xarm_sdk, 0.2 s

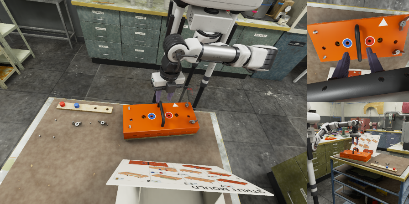R 646 -226 194, 0 -1 -100, -30 95 -1, 38. Base. Camera 1061 -297 649, -65 5 -76, -4 99 10
arm.set_servo_cartesian([646.4, -226.1, 194.5, -179.6, -0.2, -162.4])
arm.set_gripper_position(296)
base.move(0.0, 0.0, 0.0)

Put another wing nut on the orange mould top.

arm.set_servo_cartesian([646.3, -227.2, 194.2, -179.6, -0.1, -162.5])
base.move(0.0, -29.1, 0.0)
